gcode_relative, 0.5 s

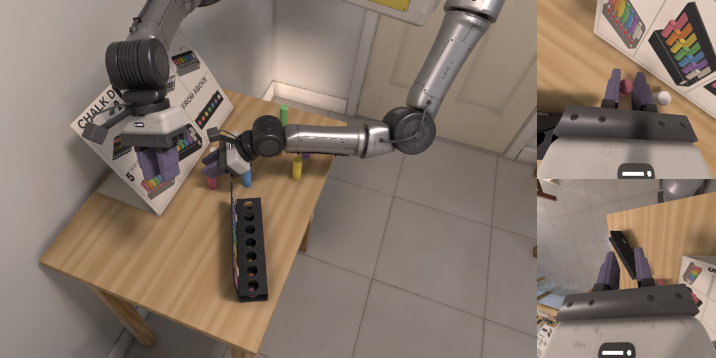R 778 -52 331, 38 37 -85, 27 -92 -28, 26. L 591 -134 85, 52 -65 -56, -78 -62 -1, 21. Base. Camera 1025 329 867, -50 -33 -80, -55 83 0

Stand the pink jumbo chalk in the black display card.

T2 G91 G1 X-0.3 Y-0.5 Z80.3 A0.0 B0.0 C0.0 S12.7
